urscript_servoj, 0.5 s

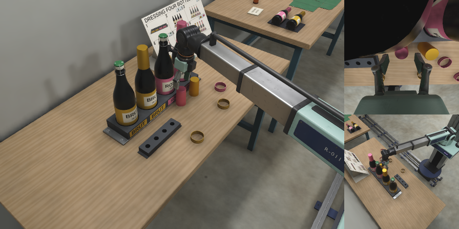R joints 16 91 176 175 2 -84 -16, 856 -227 121, 12 0 -99, 0 -100 0, 64. Torso joints 589. Camera 263 581 911, 44 -56 -70, -78 -62 0
servoj([0.2841, 1.5813, 0.176, 0.175, 0.0347, -1.4659, -0.2878])
rq_move(86)
set_torso([0.589])

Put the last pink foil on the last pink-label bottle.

servoj([0.2837, 1.5515, 0.176, 0.175, 0.0345, -1.4356, -0.2882])
